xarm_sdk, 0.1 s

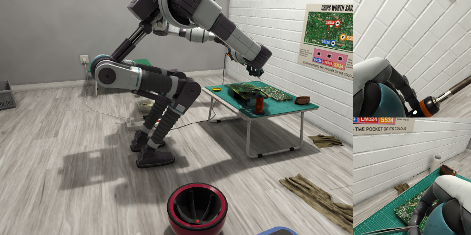R 807 171 360, 33 10 -94, 38 -93 3, 0, tips 24 48 133, 29 65 135, 9 55 79. L 844 549 425, 23 30 -92, -97 -2 -25, 17, tips 22 -39 154, 32 -76 153, 5 -76 151. Base. Camera -276 -1387 843, 28 88 -39, 95 -31 -2
right.set_servo_cartesian([807.4, 170.5, 359.6, 178.0, -20.2, 22.8])
right.set_gripper_position(0)
right.move_thumb(24.2, 48.0, 132.8)
right.move_index(28.6, 65.4, 134.9)
right.move_middle(8.9, 55.3, 79.2)
left.set_servo_cartesian([844.5, 548.6, 425.3, -164.8, 16.8, -84.0])
left.set_gripper_position(120)
left.move_thumb(22.1, -38.7, 154.4)
left.move_index(31.9, -76.2, 152.9)
left.move_middle(5.2, -75.6, 151.5)
base.move(0.0, 0.0, 0.0)

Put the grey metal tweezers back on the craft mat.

right.set_servo_cartesian([816.3, 184.3, 356.8, 177.5, -21.6, 13.9])
right.set_gripper_position(4)
right.move_thumb(26.2, 55.8, 129.3)
right.move_index(29.6, 58.3, 130.7)
right.move_middle(8.9, 55.3, 79.1)
left.set_servo_cartesian([844.1, 548.4, 425.9, -164.8, 16.8, -84.1])
left.set_gripper_position(15)
left.move_thumb(22.5, -56.3, 149.4)
left.move_index(31.3, -67.9, 150.4)
left.move_middle(5.6, -70.1, 148.8)
base.move(-0.2, 0.0, 0.0)
